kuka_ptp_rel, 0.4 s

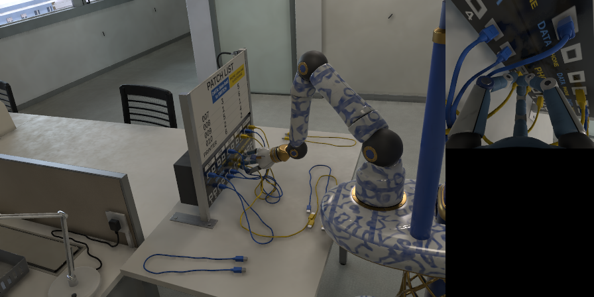R joints 33 49 5 127 -25 -60 58, 586 -175 96, 91 -6 -41, 14 -88 46, 3, tips 0 -12 146, 1 1 140, -11 10 146. Torso joints 563. Base. Camera -5 1121 938, 41 -78 -47, -91 -40 -12

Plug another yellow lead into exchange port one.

PTP_REL {A1 0.48, A2 -0.30, A3 -0.22, A4 1.34, A5 -0.47, A6 -1.07, A7 -0.24}
GRIP(14.5)
